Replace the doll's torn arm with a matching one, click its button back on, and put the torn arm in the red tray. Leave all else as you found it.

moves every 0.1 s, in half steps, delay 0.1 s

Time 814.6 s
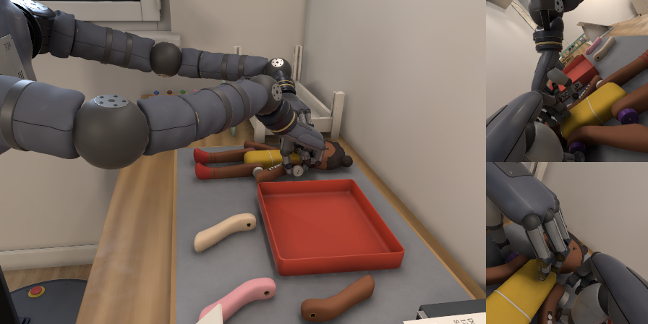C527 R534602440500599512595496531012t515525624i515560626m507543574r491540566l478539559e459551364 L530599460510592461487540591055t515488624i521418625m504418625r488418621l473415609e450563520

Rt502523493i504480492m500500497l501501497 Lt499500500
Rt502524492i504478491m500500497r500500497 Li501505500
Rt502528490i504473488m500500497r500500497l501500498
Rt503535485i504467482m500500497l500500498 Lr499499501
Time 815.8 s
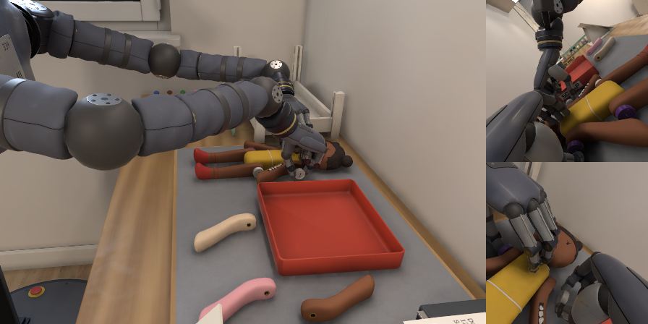C527 R534602435501599512595496532007t513529623i516559625m507544563r490541557l478541551e459550361 L529600461511591459488542590059t515488624i521414625m504414625r488415622l473415609e449564520

R510508486t510521494i504476490m500501498r500501498 Li501513499m501511500
R510506486t511520494i504478491r500501499l500501499 Lt501502500i501514499m501512500r499506500
R508506492i504478491m499500500r500502500 Li501515499m501513500r499507499
Li500516499m501513500
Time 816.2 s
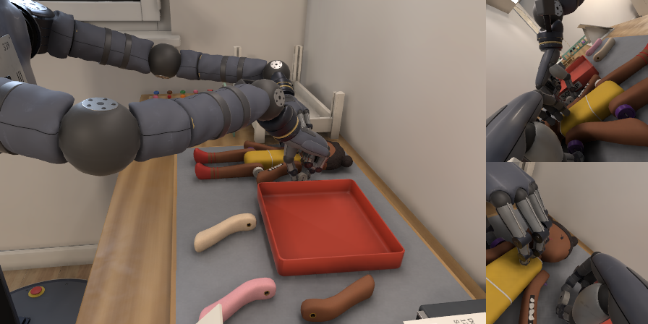C527 R534602431501599511595496531010t514528624i516559625m507546561r490542555l478542550e458550358 L529600461511590459488542590059t515487624i521414625m504414625r487415622l473415609e449564520

R507506504t502523493i504479491m500500501l500499501 L499560510m501514500r499507499
Li500517499m501515500r499507500
R508506500 Lt501502501
L499560510i500518499m501516500
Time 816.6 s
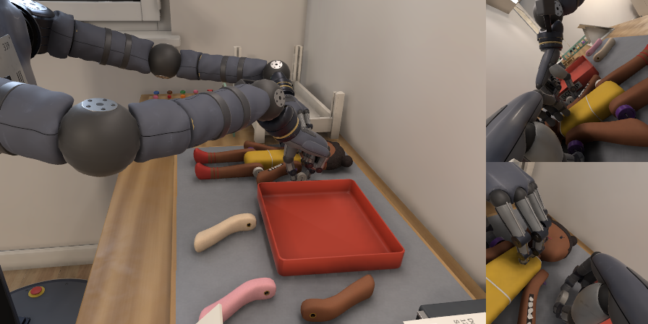C527 R535602431500599512595496531010t516528624i517559625m506545562r490543556l478542550e458550358 L529600461511590459488542590059t515488624i521415625m504414625r487417621l473415609e449564520

R515508500t503517495i501484494 Lm501516499
R529508501502504501500t503512497i500488496 Li500518498m501516499
R541510500504506501500t503510498i500490497 Lm501516499
R549510500505506503500t502508498i500492497 Li500519498m501517499
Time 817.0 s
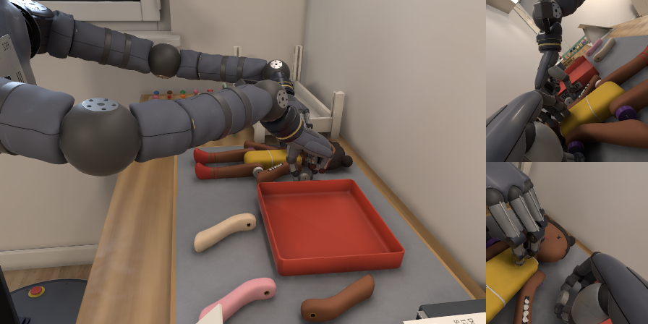C527 R537602431501599512595496530010t515528624i516560626m507546562r490544556l478542551e458550359 L529600461511590459488542590058t515489625i521416625m504416626r487418622l473415609e449564520

R552512499505506503500t502506499i501494498m500499501 Lm501517498
R548512500504506501500i501494498r500499501l501500501 Lt502500500r500504500
R535512499502506501500t501505499i501495499m500499502r500499502l501500502 Li500519498m502517498r500503500
Rt499505499i500496499m500500503r500499502l501499502 Lm502518498
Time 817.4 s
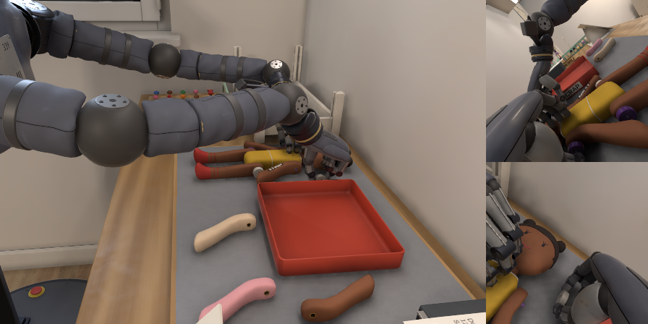C527 R546603430500599516597496526011t517527625i516560625m507545563r490543556l478542551e459552368 L529600460511590459488542590058t515489625i521417625m504416626r487419622l473415609e449564520

Rm500500503r500499502l501499502 Lt501500499i500520497
R508510502t499504499m500500503r500499502 Lm501518497r499502500
Rt500505499l500500501 Lm501519497
Rt500503499i500497499m500500501 L499560512t499500500i500520497r499501500
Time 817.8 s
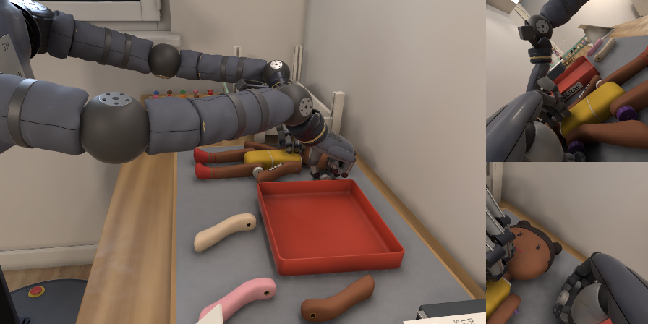C527 R547603430500599517597496524011t516527625i515560626m507544566r490542559l479540553e460552370 L529600460511590458488543590057t516488624i521417625m504416626r488419621l473415609e449564520

Rt500501500i500499500m500500499r500501499l500500499 L499556512
Rt500499500i500502500l500500499 L499554510i500520497r499500500
R508508502t500497500i500503500 L501550511i500520498m502519497r499499501
R508498502t500496500i499504500 L499548510r499498501
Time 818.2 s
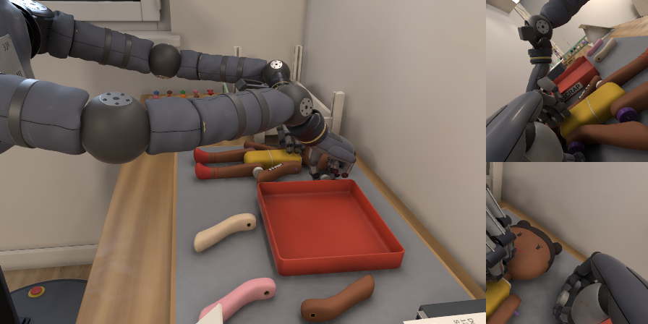C527 R547603430500599517597496524012t516525625i515561626m507544566r490542559l478540553e460552370 L529600460511590459487542590056t515489624i521418625m504418625r488420621l473415609e449564520

R507478504t500494500i499509500m500500501r500499501l500500501 L499544510r499497501
R501464504500506500500t500498500m500499505r500498503 L499542510
R488466505499518502500t499501500r500498504l501498503 L500540508m500513498r499497500
R478478507499530504500i500502500m499500505r500500502l501498503e503470482 L500538508i499516498m500511499
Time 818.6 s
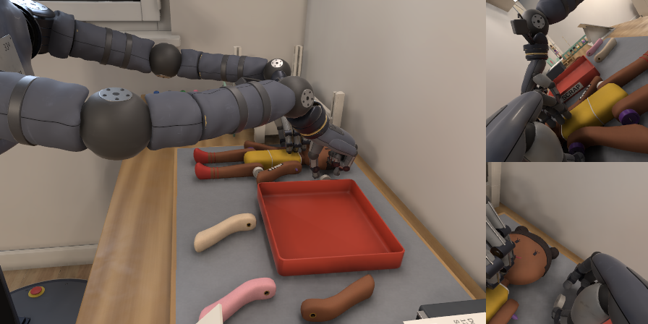C527 R547598431501599517597495523021t516521625i515569626m507544567r490541559l478540553e460549368 L530599460510591460487541590052t515489624i522421626m505424624r487419622l473415609e450563520

R471492509497540503500m499499503r500500502l501498503 L500536508i499515498m499508500r500499500
R466502510497544503500m500500502r500500502l500500502 L500532506t500499500i499513498m499506500r501500500
R466504510497546503500m500500502l500500502 L500530506m499504500r501501500
R466504510499546504500r499500502 L502526507t500498500i500511498m500503501
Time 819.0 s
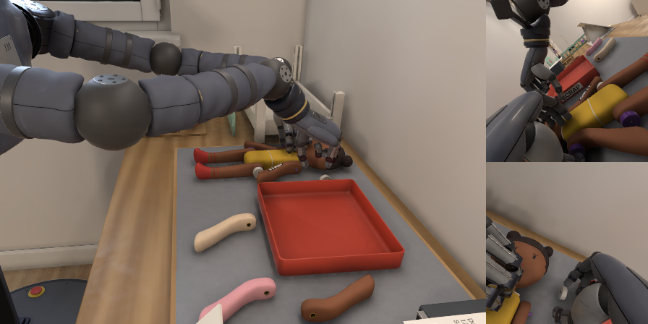C527 R540595432504599515600497495019t515523625i515571626m506543572r491541563l479538557e460544366 L530599459509592461487540591050t515490624i521423626m505426624r487417622l473415609e450563519

R464504511499544504500m500501502r499500502l500500502 L503524505i500510498m500501501
R464504511497544505500 L503520505i500509498m499499501
R464504511497546505500r500500502 L501518502508500502500i500507499m499498502
R464504511499546504500e503494542 L501516502t500497500i500505499m499496501
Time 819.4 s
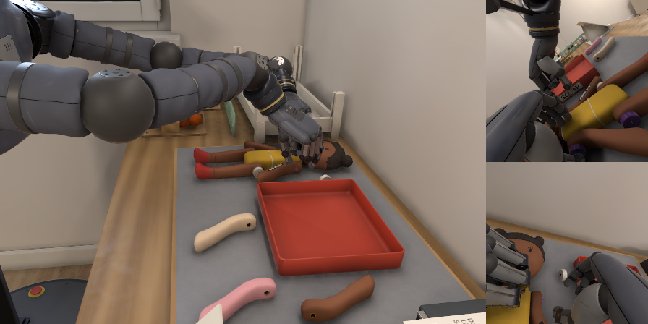C527 R532595434506599512592499461020t515523625i515571626m506544574r490541565l478538559e461544370 L530599459509592462487539591049t515489624i521424625m505426624r487418622l473415609e450562519

R465504509499546504500e500494539 Li500504500m499495502
R469510507497540503500 Li500503500m499494502
R476524506497530503500 Li500502500m500494501
R484536504499520504500 Li500502500
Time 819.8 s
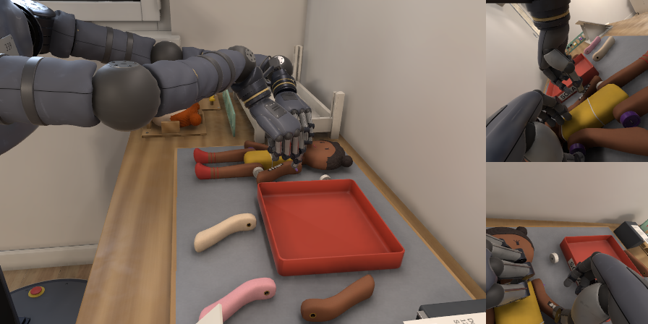C527 R524595435507599508574500433020t515523625i515571626m506544574r490541566l478538559e461543379 L530599460509593463487538592051t515488624i521423625m504421626r487418622l473415609e450562519

R495538503 Li500501500
R500530500 L502514499m500500499
R502514499 Li500500501
R502506499500500500500 Lt500499501i500499501
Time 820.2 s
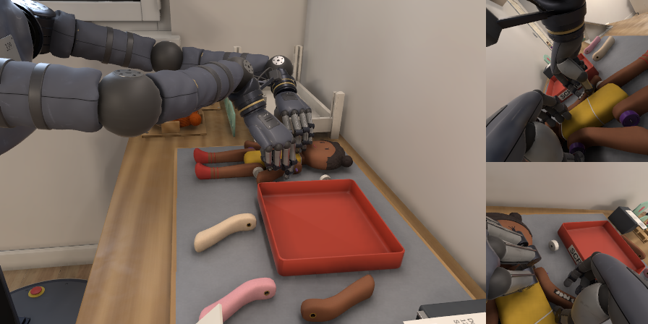C527 R522602436507600507568501426020t515523625i515571626m506544574r490541566l478538559e460547382 L530599460508593463487537592052t515487624i521422625m504418626r487418622l473415609e450562519

Lt500500501i499498501
hold
Lt500501499i499498500
Li500498500
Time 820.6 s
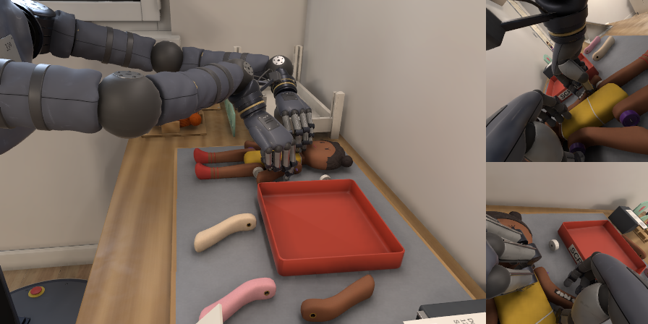C527 R522603436507600507568501426020t515523625i515571626m506544574r490541566l478538559e460548382 L530599460508593464487537592053t515488625i521421625m504418625r487418622l473415609e450562519

R500502500 Li500498500
Li500498500
hold
hold
R498502501t500505500i500494500
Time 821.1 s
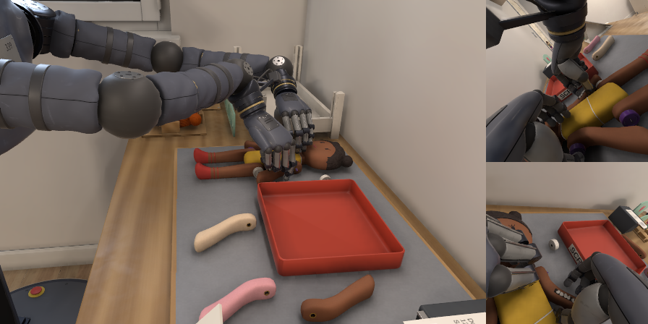C527 R521603436507600507568501426019t515523625i515571626m506544574r490541566l478538559e460548382 L530599460508593464487537592055t515488624i521418625m504418625r488418622l473415609e450562519

R493502502
R496502501500502500500t500505500i500494500 Li501500501r499500499
Rt500505500i500494500
Rt500504500i501494500
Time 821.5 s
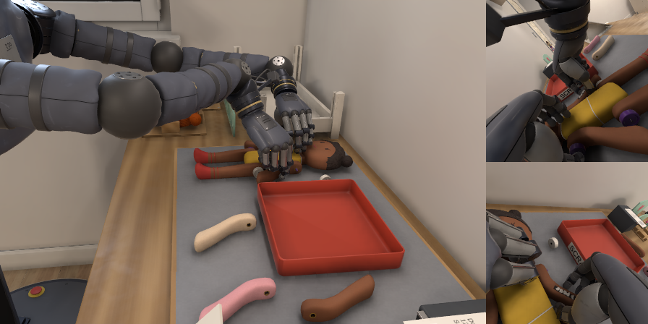C527 R520603436507599507567501426011t515528625i515565626m506544574r490541566l478538559e460548382 L530599460508593464487537592056t515488624i521417626m504418625r488418621l473415609e450562519

R502502499t500504500i501494500
R501502488500506500500t500501499i500497499 Lm501500501
R500500477500512500500t501509497i501490497m500500498r500500498l501501499 Lr499500501
R501496471500516500500t502518494i503483494m500500497r500500497l501501498
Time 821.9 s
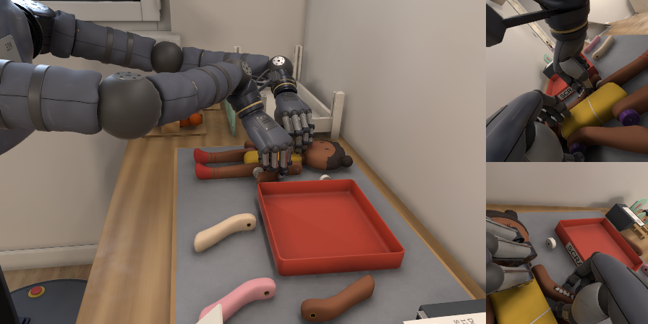C527 R520603435507599507565500424008t515530625i515561626m506544574r490541566l478538559e460548381 L530599460508593464487537592056t515488624i521417626m504418625r487417621l473415609e450562519

R501488473500518500500t502523492i504479492l501501497 Lm500501500
R502462484500512500500m500500497r500500497e502474492 Li500501500
R505440489m500500497r500500497l501500498 Li500501499
R509440471i502479491m500500497l500500498 L500512500
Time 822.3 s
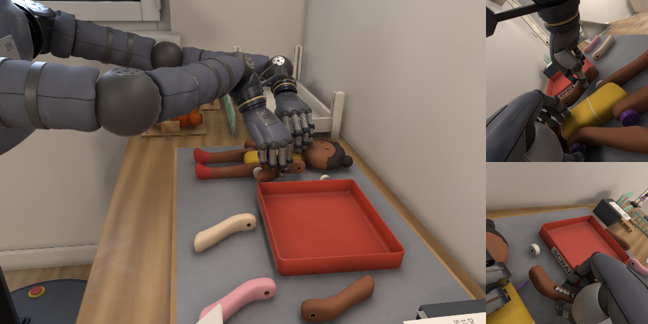C527 R521596430509599506557500418005t515532624i517560626m507544571r490541563l479540556e460546379 L530599460509593464487537592056t515488624i521418626m504418626r487418621l473415609e450562519

R517456451t503521493m500500497r500500497l500500498
R524480430 Lm500501500
R527496418m500500497r500501497l500501498
R528504414e494494436 Li500502500
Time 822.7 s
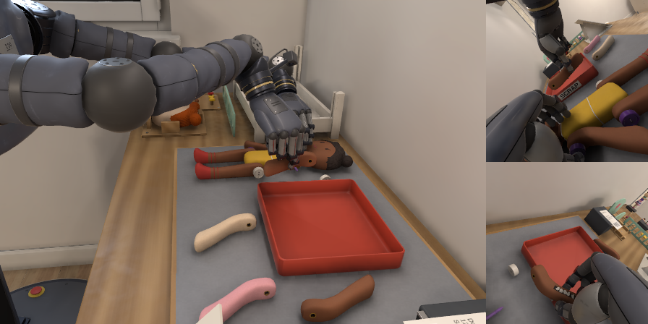C527 R524588418508599506557500418005t515532624i516560625m507544568r490540560l479540554e461540371 L530599460509593464487537592056t515488624i521418625m504418625r487417621l473415609e450562519

R529506419 Lr500500501e502496499
R523504434i504480492m500500497r500501498l500501498 Lm500501500
R516504455
R508504477
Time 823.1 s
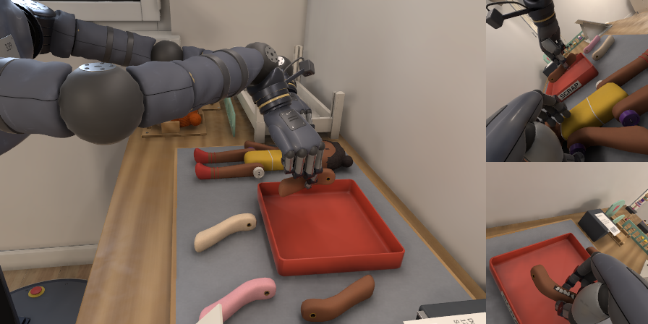C527 R530589402508599506557501418005t515532624i517560626m507544564r490542557l478541552e459539359 L530599459509593464487537592056t515488624i521418625m504418625r488417622l473415609e450561520

Rt504521493m500501499r500501499
hold
Lr499501499
Li500502501
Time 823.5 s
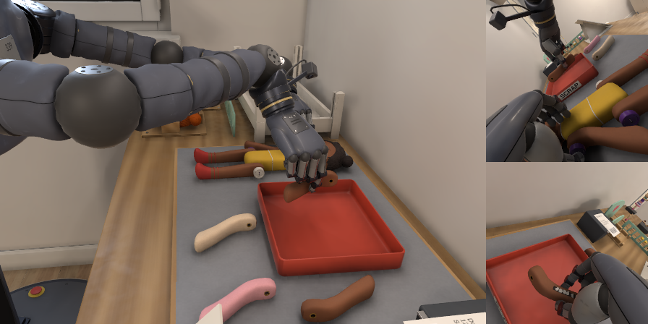C527 R530589400508599506557500418006t515532624i518560626m507545563r490543556l478541551e459539357 L530599459509593464487537592056t515488624i521418625m504418625r488417622l473415609e450561519

hold
R502500501
Li501502500m500502500
Lr500501500
Li501503500
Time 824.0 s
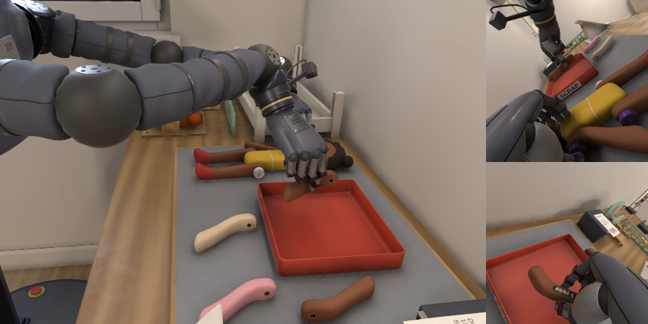C527 R530589400508599506557500418006t515532624i518560626m507545563r490543556l478541551e459539357 L530599459509593464487537592056t515488624i521418626m504418625r487418621l473415609e450561519

Rt505521492
hold
R500508500
R501522496
R502536492
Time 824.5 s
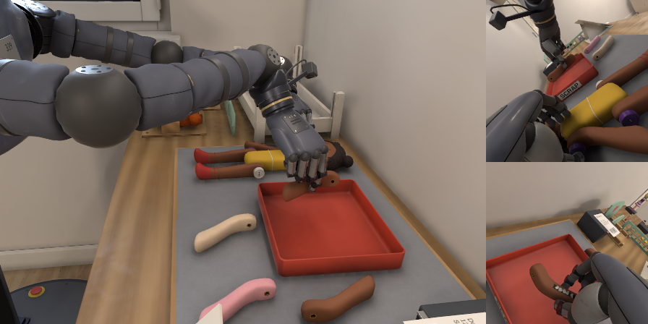C527 R530589400508599506557500418006t518532624i518560626m507545563r490543556l478541551e459540357 L530599459509593464487537592056t515488624i521418626m504418625r487418621l473415609e450561519

R502546492
R502544492
R502536494 Li501503500
R502522499
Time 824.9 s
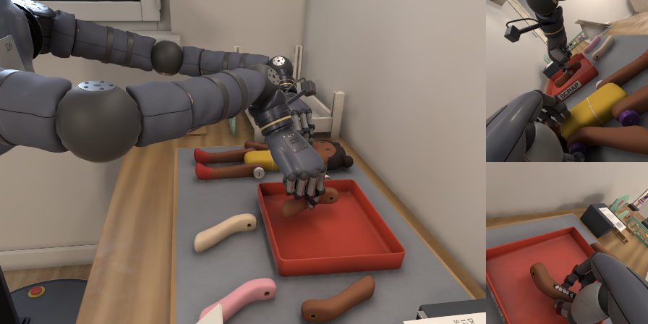C527 R530598399508599506557500418006t518532624i518561626m507545563r490543556l478541551e458544356 L530599459509593464487537592055t515488624i521418626m504418625r487418621l473415609e450561519

Lm500501501
hold
hold
Lr501500500
Rt502516495i501483494 Li500504499
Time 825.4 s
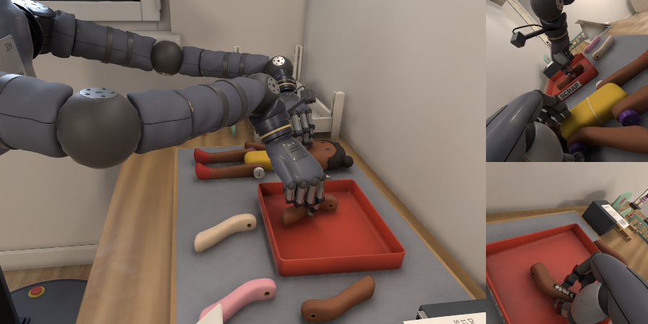C527 R530601398508599506557500418006t518532624i518561626m507545563r490543556l478541551e458546356 L530599459509593464487537592055t515488624i522418626m504418626r487418621l473415609e450561519

Rt501505499i500494499
Rt500499500i500501500 Lm500501500
Rt500498500i500502500 Lr499500500
Rt500497499i500503499 Li499502500
Rt500496500i500504500
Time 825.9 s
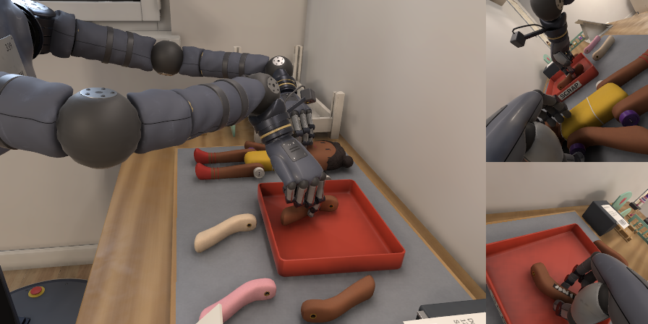C527 R530601398508599506557500418009t518530624i518563626m507545563r490543556l478541551e458546356 L530599459509593464487537592055t515488624i522419625m504418625r488418621l473415609e450561519

Rt499491500i499509499m500499505r500499502l500500503
Rt498493501i498508500m500499506r500498506l500499503
Rt498495500m500500506r500499504l501498506
Ri498502500m500500506r500499503
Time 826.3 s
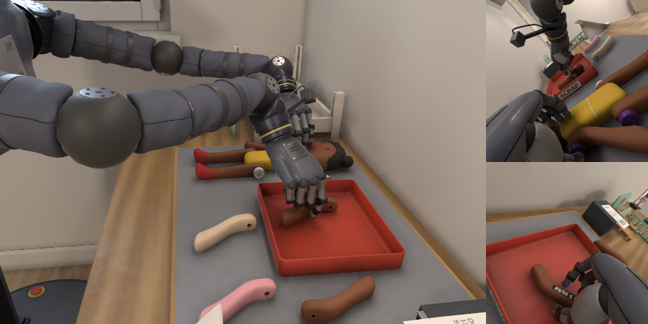C527 R530601399508599506557500418019t517523624i517570625m507544567r490542559l478541553e458546356 L530599459509593464487537592055t515488624i521419625m504418625r487418621l473415609e450561519

Rm500499505r500500502l500500503 Li499502501
Rt499500500l500500502
R502498501m500500502r500500502l500500502
R502478499r500500502 Lm500502500
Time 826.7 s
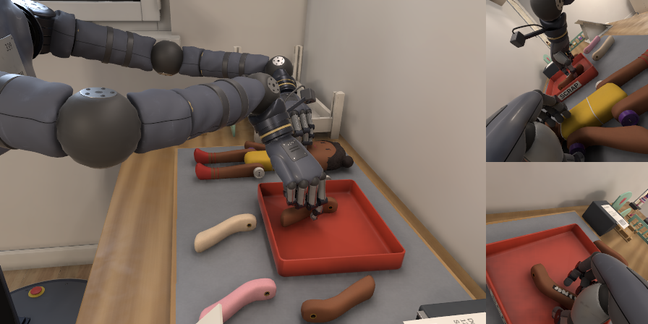C527 R530601399508599506557500418022t516521624i515572625m507543573r490541562l478540558e458546356 L530599459508593464487537592055t515488624i521419625m504418626r487418621l473415609e450561519

R502458499
R500450500r500500502
R500456500
R502474501
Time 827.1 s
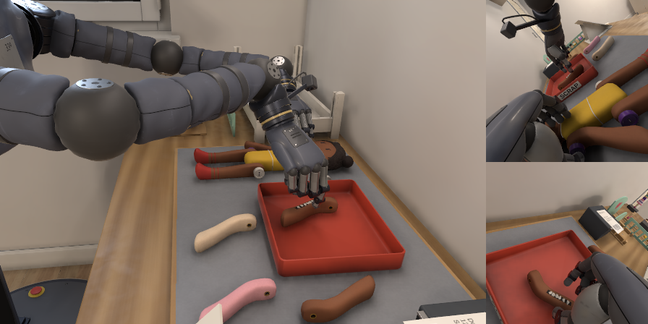C527 R530593398508599506557500418022t515521624i515572625m507544574r490541564l478539559e459542356 L530599459508593464487537592055t515488624i521419626m504418626r487418621l473415609e450561519

R502492501r500499501
hold
Li500501500
R502502499
Lm501502499
R502502499
